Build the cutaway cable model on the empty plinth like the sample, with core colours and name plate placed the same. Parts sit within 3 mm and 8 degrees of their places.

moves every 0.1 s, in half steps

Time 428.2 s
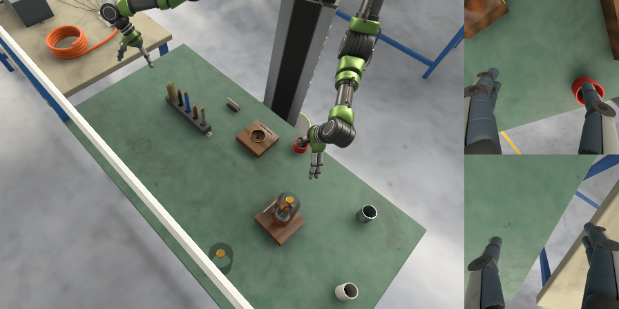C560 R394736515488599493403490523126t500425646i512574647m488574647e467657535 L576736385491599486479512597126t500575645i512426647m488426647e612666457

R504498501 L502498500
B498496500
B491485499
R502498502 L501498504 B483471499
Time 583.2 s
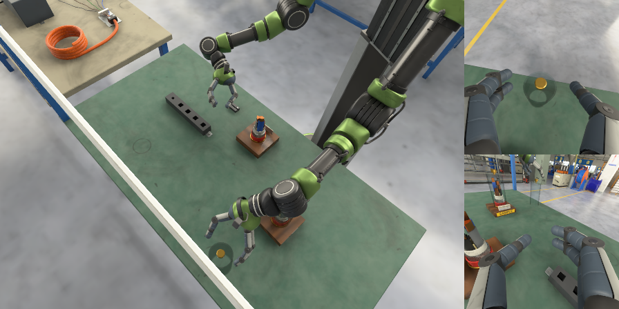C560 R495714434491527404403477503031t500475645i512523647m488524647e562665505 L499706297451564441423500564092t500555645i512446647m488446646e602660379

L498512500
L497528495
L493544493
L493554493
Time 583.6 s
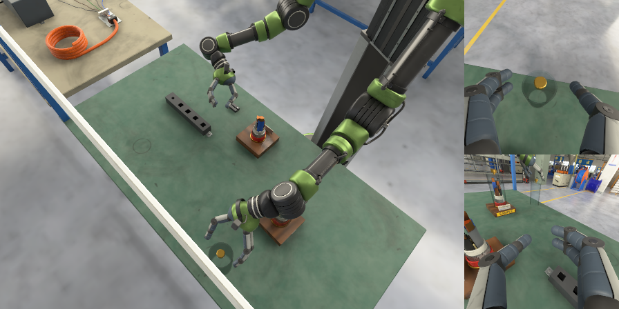C560 R495714434491527404403477503031t500475645i512523647m488524647e562665505 L498709297451564441423500564092t500555645i512446647m488446646e601659378

L495554493
L498552498
L502544500
L502534500
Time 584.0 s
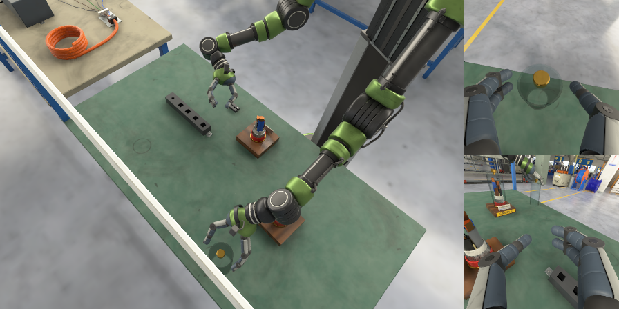C560 R495714434491527404403477503031t500475645i512523647m488524647e562665505 L497718296451564441423500564092t500555645i512446647m488446646e598657375

L504522503
hold
hold
Lt500496500i500504500m500505500
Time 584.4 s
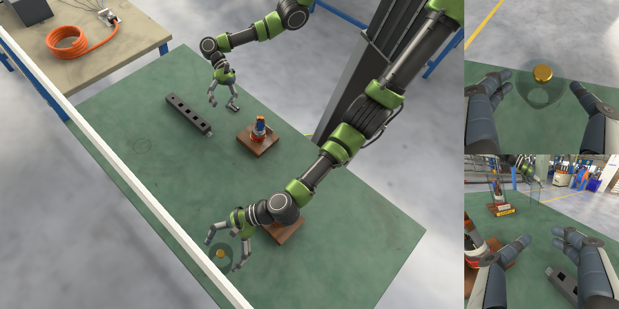C560 R495714434491527404403477503031t500475645i512523647m488524647e562665505 L497721296451564441423500564092t500555645i512446647m488446646e597656374

Lt500488500i500512500m500512500
L502498502t500488500m500512500
Lt500489500i500511500m500511500
Lt500491500m500507500
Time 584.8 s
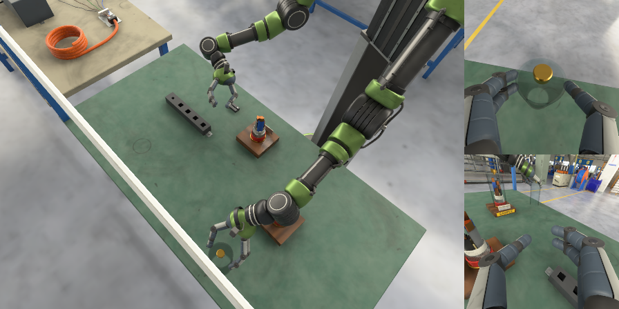C560 R495714434491527404403477503031t500475645i512523647m488524647e562665505 L497722296451564441423500564070t500544645i512457647m488457646e597656374

Lt500480497i500515499m500515499
Lt500470492i500524496m500524496
Lt500474494i500522497m500522497
Lt500476495
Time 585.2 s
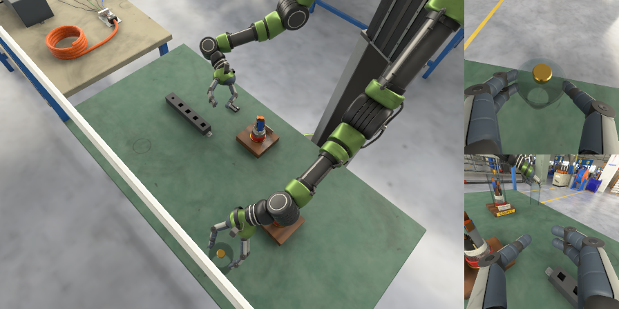C560 R495714434491527404403477503031t500475645i512523647m488524647e562665505 L497722296451564441423500564065t500540645i512457647m488458647e597656374

Lt500480497i500518498m500518498
Lt500483497i500516498m500516498
Lt500485498i500514498m500514498
Lt500486498
L502496502t500487499i500513499m500513499
L502482502
L503466507500502500500
L507440521500508500500
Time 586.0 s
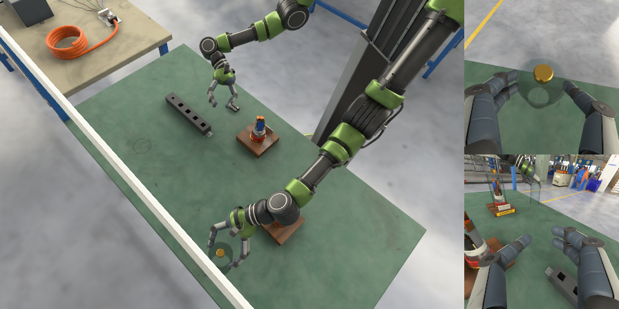C560 R495714434491527404403477503031t500475645i512523647m488524647e562665505 L497720296451564441423500564066t500542645i512458647m488459646e598656375

L514420543500512500500
L524410572500518500500
L532406596500520500500
L538412615500522500500
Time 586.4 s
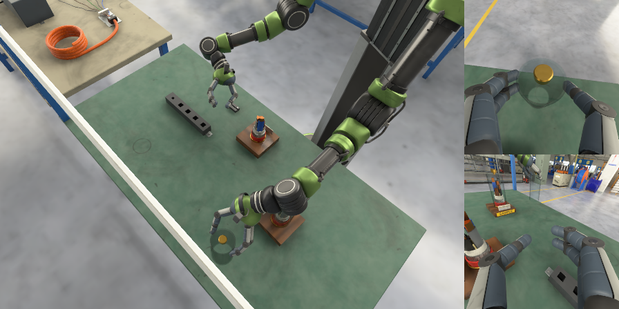C560 R495714434491527404403477503031t500475645i512523647m488524647e562665505 L500708305446564445429500570066t500542645i512458647m488459647e605662382

L540418623500522500500
L542424628500524500500
L541430629500524500500
L541434633500526500500
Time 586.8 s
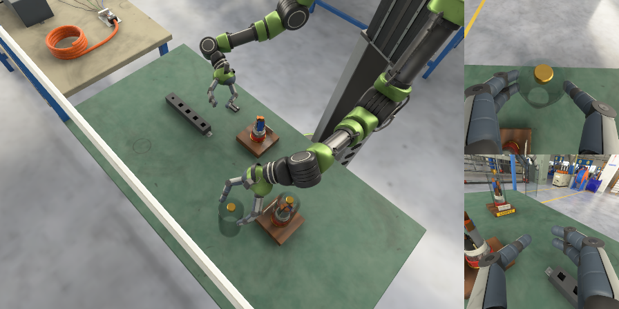C560 R495714434491527404403477503031t500475645i512523647m488524647e562665505 L506696324440564452438500578066t500542645i512458647m488459647e615667393

L543438636500526500500
L543440636500528500500
L544442638500528500500
L542446638500530502500
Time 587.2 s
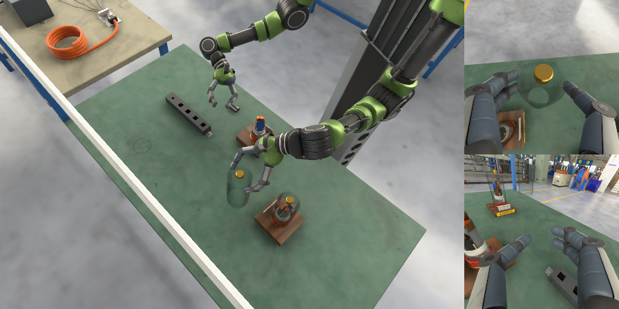C560 R495714434491527404403477503031t500475645i512523647m488524647e562665505 L512687345434565461449500586066t500542645i512458647m488459647e625670403

L544448638500530502500
L542450638500530500500
L542452640500530500500
L542454640502530500500
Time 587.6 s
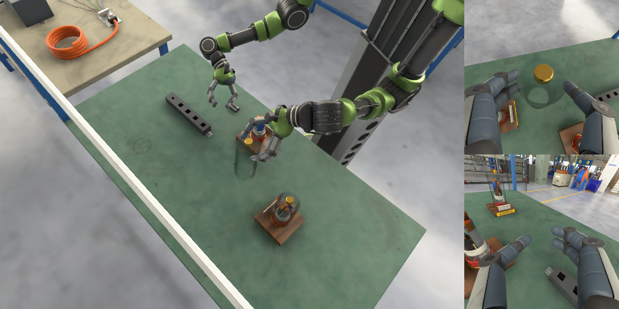C560 R495714434491527404403477503031t500475645i512523647m488524647e562665505 L518679366429564471463501593066t500542645i512458647m488459647e634670410

L544456640502530500500
L544458642502528500500
L544462642500528500500
L546468642500528500500
